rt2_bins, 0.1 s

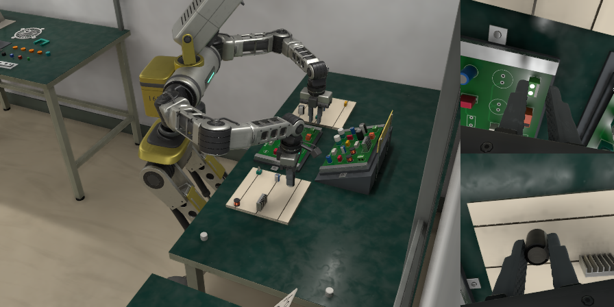R 432 -215 864, 0 0 -100, -6 -100 0, 23. L 462 169 856, 0 0 -100, 98 -20 0, 21. Base. Camera 628 -1536 1936, -23 78 -59, 97 25 -5

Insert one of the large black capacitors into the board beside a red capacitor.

0 127 143 131 128 128 164 254 133 139 130 128 128 128 200 128 128 128
